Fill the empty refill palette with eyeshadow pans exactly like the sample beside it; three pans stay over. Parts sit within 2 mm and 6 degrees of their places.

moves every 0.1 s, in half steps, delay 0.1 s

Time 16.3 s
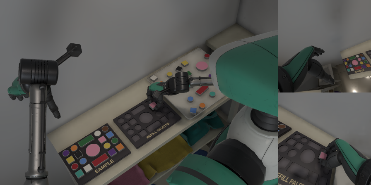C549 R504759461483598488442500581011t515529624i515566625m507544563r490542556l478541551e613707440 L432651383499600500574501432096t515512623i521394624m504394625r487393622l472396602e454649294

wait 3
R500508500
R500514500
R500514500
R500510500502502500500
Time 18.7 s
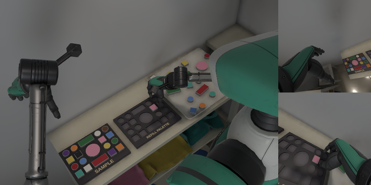C549 R506754467488599492446500584019t515523624i515571625m507542570r490541561l478540555e612706441 L432651383499600500574501432096t515512623i521394624m504394625r487393622l472396602e454649294

R523496580507512489500m500501503r500500502l500500502e493482521
R523500578507510487500r500500502
R519506569507510489500r500500502
R515514553506510491500m500500501l501500502
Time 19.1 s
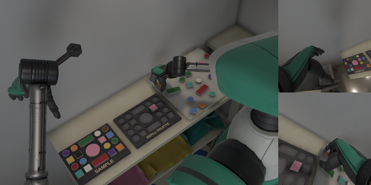C549 R511754484496600498453500588020t515522624i515572625m507543573r490540565l478540557e610703445 L432651383499600500574501432096t515512623i521394624m504394625r487393622l472396602e454649294

R510520534506506493500
R504520516503504495500
R501514504l500499501
hold
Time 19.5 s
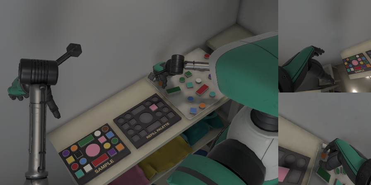C549 R513758490500600500457500590020t515522624i515572625m507543574r490540566l479540559e607703445 L432651383499600500574501432096t515512623i521394624m504394625r487393622l472396602e454649294

hold
hold
hold
R502490500500494500500
R502482500500484500500
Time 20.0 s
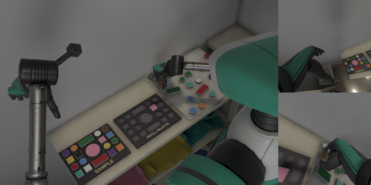C549 R513758490500600500457500590020t515522624i515572625m507543574r490540566l478539560e607703445 L432651383499600500574501432096t515512623i521394624m504394625r487393622l472396602e454649294

R501486502500474500500
R500494502500468500500
R501498502500466500500
R501500502500464500500
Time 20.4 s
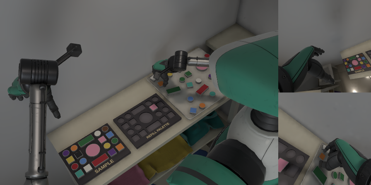C549 R513756491500600501440500580020t515522624i515572625m507543574r490540566l478539560e610700447 L432651383499600500574501432096t515512623i521394624m504394625r487393622l472396602e454649294

R501500504500464500500
R501500504500464500500
R501500504500464500500
R503500503500466500500
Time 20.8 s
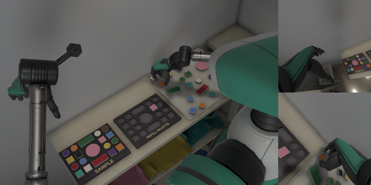C549 R514756492500600501420500561020t515522624i515572625m507543574r490540566l478539560e613697449 L432651383499600500574501432096t515512623i521394624m504394625r487393622l472396602e454649294

R503500503500466500500
R501498504500464500500
R501500504500464500500
R501500504500464500500
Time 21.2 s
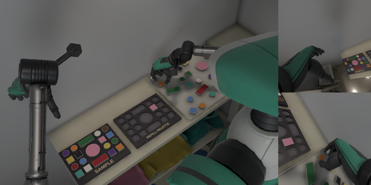C549 R514756492500600501407500537020t515522624i515572625m507543574r490540566l478539560e614693452 L432651383499600500574501432096t515512623i521394624m504394625r487393622l472396602e454649294

R503500505500464500500
R501498504500464500500
R501500504500466500500
R501500504500466500500
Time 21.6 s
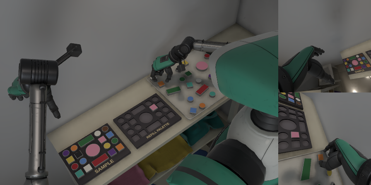C549 R514756493500600501401500512020t515522624i515572625m507543574r490540566l478539560e611692453 L432651383499600500574501432096t515512623i521394624m504394625r487393622l472396602e454649294

R503500505500464500500
R501500504500464498500
R501500504500464498500
R501500504500464500500
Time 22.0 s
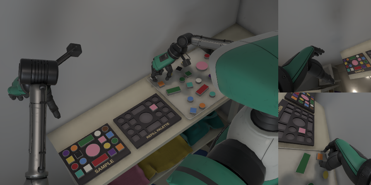C549 R514756494500600500401500485020t515522624i515572625m507543574r490540566l478539560e606692454 L432651383499600500574501432096t515512623i521394624m504394625r487393622l472396602e454649294

R501500504500466500500
R500500502500470500500
R500508500500478500500
R501516502500486498500
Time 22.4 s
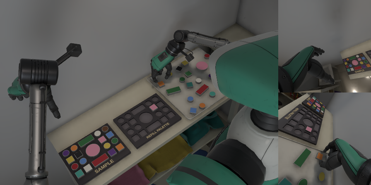C549 R514756494499600500407499462020t515522624i515572625m507543574r490540566l478539560e599692454 L432651383499600500574501432096t515512623i521394624m504394625r487393622l472396602e454649294

R502514500
R500504500500498500500
hold
hold
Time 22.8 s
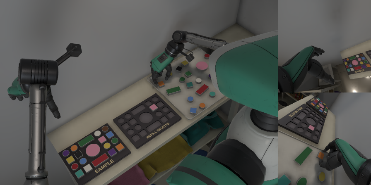C549 R514759495499600500409499458020t515522624i515572625m507543574r490540566l478539560e595692454 L432651383499600500574501432096t515512623i521394624m504394625r487393622l472396602e454649294

hold
R497500495
R494502490500498500500
R496508493
R499514498
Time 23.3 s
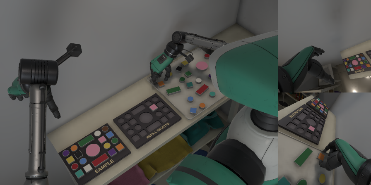C549 R513759493499600500410499457020t515522624i515572625m507543574r490540566l478539560e595692453 L432651383499600500574501432096t515512623i521394624m504394625r487393622l472396602e454649294

R500516500
R500516500
R500514500
R500512500
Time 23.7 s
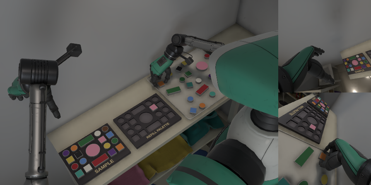C549 R513762493499600500410499457019t515522624i515570625m507543574r490540566l478539560e594693453 L432651383499600500574501432096t515512623i521394624m504394625r487393622l472396602e454649294

hold
Ri500504501
hold
Ri500505501
Ri499506501
hold
Ri499507501
Rt500499500
R499504498t500502500i500502501
R499500498t500503500i500499500
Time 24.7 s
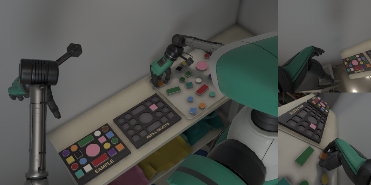C549 R514763493499600500410499457019t515522624i515569625m507543574r490540566l478539560e593694452 L432651383499600500574501432096t515512623i521394624m504394625r487393622l472396602e454649294

R499496498t501508499i501494499m500501498r500500498l501501498
Rt501512498i501489498m500500497r500500497
R502496500i501490498m500500497r500500497l501501497
Rt500507499i500493499m500500497r500500497
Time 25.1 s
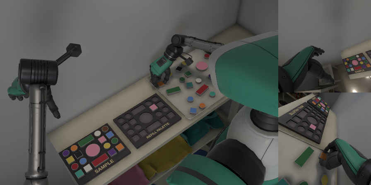C549 R513763493499600500410499457012t516527624i516565625m507543572r490540564l479540558e593694453 L432651383499600500574501432096t515512623i521394624m504394625r487393622l472396602e454649294

Rt500506499i501495499m500500497r500500497l500500498
Rt500503499i500497499m500500497r500500497l500500498
R498494500m500500497l500500498
R498486500r500501498l500501498
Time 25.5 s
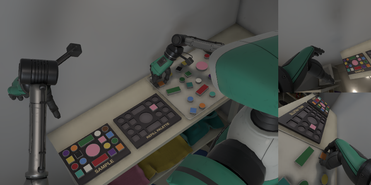C549 R513762493499600500410499457012t515527624i515566625m507543568r490540561l479540555e594694453 L432651383499600500574501432096t515512623i521394624m504394625r487393622l472396602e454649294

R500476498t500504499m500501499
R501470494500498500500
R503470482500496500500e527488509
R507474465500494500500e538492506
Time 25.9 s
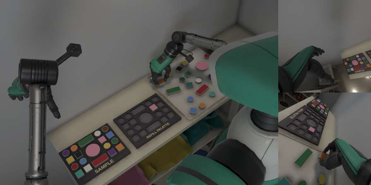C549 R513757492499600500410500456013t515527624i515566625m507544567r490541559l479541554e596693453 L432651383499600500574501432096t515512623i521394624m504394625r487393622l472396602e454649294

R511482443500494500500e550500498
R514490421500492502500i501496499e557502494
R516496405498492501500 L500500498
R518498399498492500500t500505499i501495499r500501500
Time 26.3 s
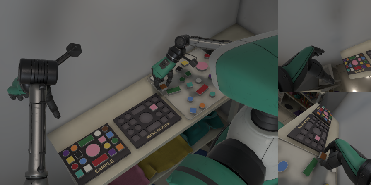C549 R516754479499600501412500452013t515527624i515566625m507544567r490541559l479541554e606692454 L432651383499600500574501432096t515512623i521394624m504394625r487393622l472396602e454648294

R518498397498492500500t500507499i501494499m500500499r500501499
R518498399498490501500t500508499i500493499m500500498l500500499
R517502411498490500500t501509498i501491498m500500497r499501498l500501498
R512510429498492500500t501507498i501492498
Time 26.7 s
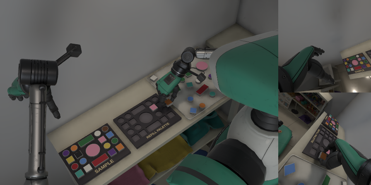C549 R520754458499600501416500446012t515528624i515566625m507544565r490542558l478541553e617691452 L432651383499600500574501432096t515512623i521394624m504394625r487393622l472396602e454648294

R507516448498494500500t500506499i501493499m500501498r500501498
R506522470t500503499i500496499m500500501r500501500
R503520486500498500500r500500501l501499501
Rm500499503r500499502
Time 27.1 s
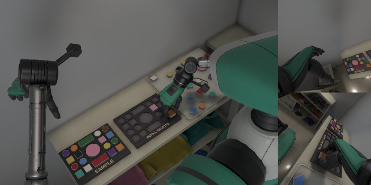C549 R521758448500600500418500443013t515527624i515565625m507545564r490543557l478542552e620693450 L432651383499600500574501432096t515512623i521394624m504394625r487393622l472396602e454648294

Ri501496499l501499502
hold
hold
hold
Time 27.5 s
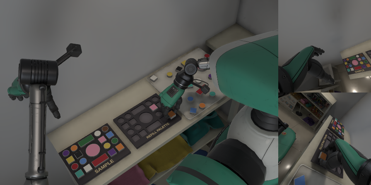C549 R521758448500600500418500443013t515527624i515566625m507544566r490542559l479541553e620693450 L432651383499600500574501432096t515512623i521394624m504394625r487393622l472396602e454648294

R503504503
R507510506
R505510503500498500500
R502508500
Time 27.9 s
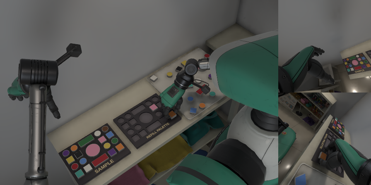C549 R522760449500600500418500443013t515527624i515566625m507544566r490542559l479541554e620693450 L432651383499600500574501432096t515512623i521394624m504394625r487393622l472396602e454648294

R500508500
R500508500
hold
hold
